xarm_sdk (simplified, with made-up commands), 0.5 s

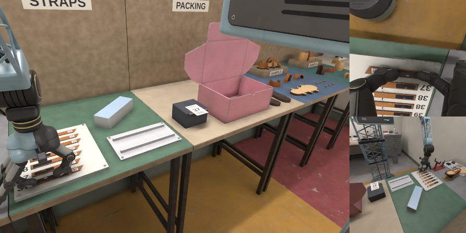R 580 402 20, -1 0 -100, 7 100 0, 40, tips 0 -32 158, 30 117 164, 0 31 161, -30 115 165. Base. Camera 12 442 496, 64 -60 -49, -66 -75 5
arm.set_servo_cartesian([579.7, 401.7, 19.5, 179.7, -0.3, 176.2])
arm.set_gripper_position(223)
arm.move_thumb(0.0, -32.4, 158.2)
arm.move_index(30.3, 117.0, 163.6)
arm.move_middle(0.0, 30.8, 160.5)
arm.move_ring(-30.3, 115.2, 165.0)
base.move(0.0, 0.0, 0.0)

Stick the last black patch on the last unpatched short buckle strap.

arm.set_servo_cartesian([579.5, 401.2, 23.1, 179.8, -0.3, 176.2])
arm.set_gripper_position(286)
arm.move_thumb(0.0, -38.2, 159.7)
arm.move_index(30.3, 125.4, 156.8)
arm.move_middle(0.0, 36.0, 162.8)
arm.move_ring(-30.3, 124.9, 156.9)
